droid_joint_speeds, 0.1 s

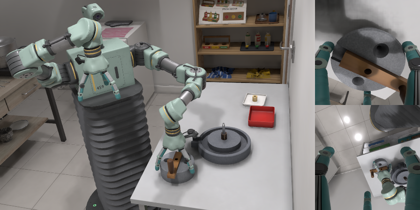R joints 124 26 -87 91 -108 134 111, 439 -110 393, 0 0 -100, 0 100 0, 142, tips 0 -82 147, 71 41 147, -71 41 147. L joints 83 21 -88 77 -130 106 43, 574 106 51, 0 0 -100, 94 34 0, 142, tips 0 84 146, 71 -41 147, -71 -42 146. Torso joints 372. Base. Camera 1614 -349 953, -82 32 -48, 42 90 -11

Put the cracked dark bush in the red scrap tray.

[0.00, 0.00, 0.00, 0.00, 0.00, 0.00, 0.00, 0.00, 0.000, 0.000, 0.000, 0.000, 0.000, 0.000, 0.000, 0.000, 0.000, 0.00, 0.00, 0.00, 0.00, 0.00, 0.00, 0.00, 0.00, 0.000, -0.025, 0.007, 0.000, 0.000, 0.000, 0.000, 0.000, 0.000, 0.000, 0.000, 0.000, 0.00]
